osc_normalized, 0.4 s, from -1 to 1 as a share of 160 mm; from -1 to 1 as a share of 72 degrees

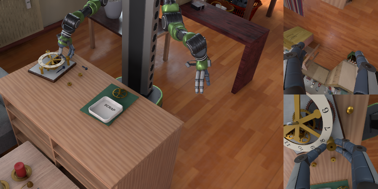R 483 -208 886, -1 0 -100, -96 28 1, 21, tips 0 -19 145, 12 18 147, -12 19 147. L 532 686 1057, 33 34 -88, -94 6 -33, 126, tips 0 75 145, 12 -74 147, -12 -74 147. Base. Camera 1766 919 2073, -68 -31 -67, -46 89 4

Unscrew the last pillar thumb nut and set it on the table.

[-0.004, -0.007, 0.002, -0.003, 0.000, -0.646, 0.51, 0.000, -0.029, 0.002, 0.000, 0.023, 0.001, 0.000, 0.026, 0.001, 0.000, 0.000, 0.000, 0.000, 0.000, 0.000, -1.00, 0.000, 0.000, 0.000, 0.000, 0.000, 0.000, 0.000, 0.000, 0.000, 0.000, 0.000, 0.000]
